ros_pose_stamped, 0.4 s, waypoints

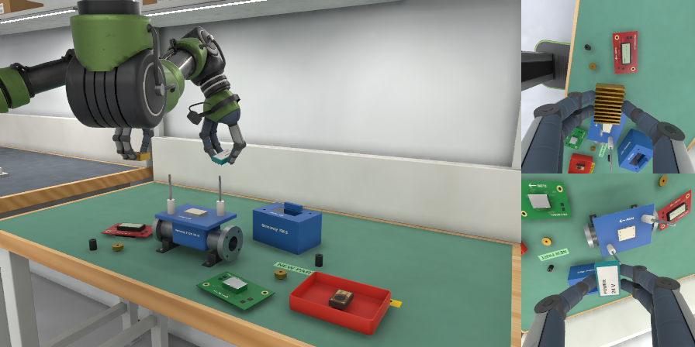R 481 -151 258, 30 14 -94, 22 95 21, 27, tips 0 -22 145, 12 22 146, -12 22 146. L 474 103 247, 0 0 -100, 100 5 0, 33, tips 0 26 145, 12 -24 146, -12 -24 146. Base. Camera -292 -606 404, 89 42 -21, 43 -91 0
right_pose: {position: {x: 0.4810, y: -0.1507, z: 0.2581}, orientation: {x: 0.123, y: 0.978, z: 0.088, w: 0.140}}
right_gripper: {position: 0.0266}
right_thumb: {thumb_x: 0.0000, thumb_y: -0.0219, thumb_z: 0.1447}
right_index: {index_x: 0.0115, index_y: 0.0220, index_z: 0.1461}
right_middle: {middle_x: -0.0115, middle_y: 0.0218, middle_z: 0.1463}
left_pose: {position: {x: 0.4744, y: 0.1033, z: 0.2474}, orientation: {x: 0.689, y: 0.725, z: 0.001, w: 0.000}}
left_gripper: {position: 0.0328}
left_thumb: {thumb_x: 0.0000, thumb_y: 0.0255, thumb_z: 0.1450}
left_index: {index_x: 0.0115, index_y: -0.0244, index_z: 0.1463}
left_middle: {middle_x: -0.0115, middle_y: -0.0244, middle_z: 0.1462}
base: {forward: 0.0000, left: 0.0000, turn_left: 0.000}

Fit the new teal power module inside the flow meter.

right_pose: {position: {x: 0.4879, y: -0.1034, z: 0.2615}, orientation: {x: -0.290, y: 0.957, z: 0.003, w: 0.003}}
right_gripper: {position: 0.0118}
right_thumb: {thumb_x: 0.0000, thumb_y: -0.0080, thumb_z: 0.1398}
right_index: {index_x: 0.0115, index_y: 0.0103, index_z: 0.1423}
right_middle: {middle_x: -0.0115, middle_y: 0.0100, middle_z: 0.1425}
left_pose: {position: {x: 0.4744, y: 0.1038, z: 0.2474}, orientation: {x: 0.689, y: 0.725, z: 0.000, w: 0.000}}
left_gripper: {position: 0.0180}
left_thumb: {thumb_x: 0.0000, thumb_y: 0.0121, thumb_z: 0.1415}
left_index: {index_x: 0.0115, index_y: -0.0128, index_z: 0.1433}
left_middle: {middle_x: -0.0115, middle_y: -0.0129, middle_z: 0.1432}
base: {forward: -0.0002, left: 0.0000, turn_left: 0.000}
